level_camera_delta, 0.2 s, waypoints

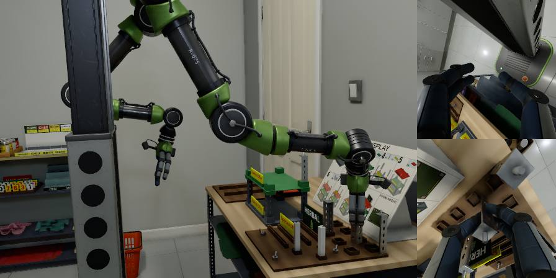R 415 390 993, 0 100 0, -41 0 -91, 0, tips 0 -4 144, 12 6 146, -12 7 146. L -184 310 1240, -9 74 -67, -38 59 71, 40, tips 0 29 146, 12 -28 146, -12 -28 147. Base. Camera 474, 0 14 99, 100 3 0

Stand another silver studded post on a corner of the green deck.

R494467501500499501500t500511494i500492496m500492497 L500500500500500500500t500501500i500500500m500500500 B500500500
